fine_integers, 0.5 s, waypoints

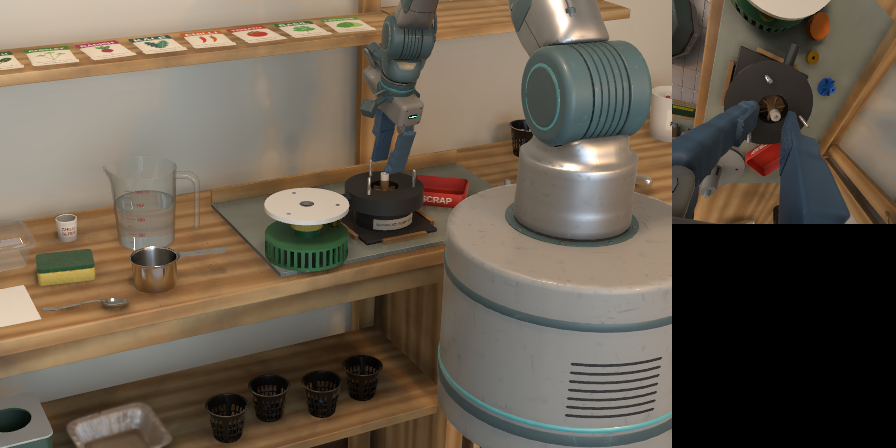R 642 135 148, 27 10 -96, 88 38 28, 32. Base. Camera -1252 515 867, 90 -14 -41, -15 -99 2
64245,13480,14754,16276,24596,3416,3218,0,0,0

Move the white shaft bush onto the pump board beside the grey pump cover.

65456,12905,13790,17663,24101,2865,3218,14,4,-1
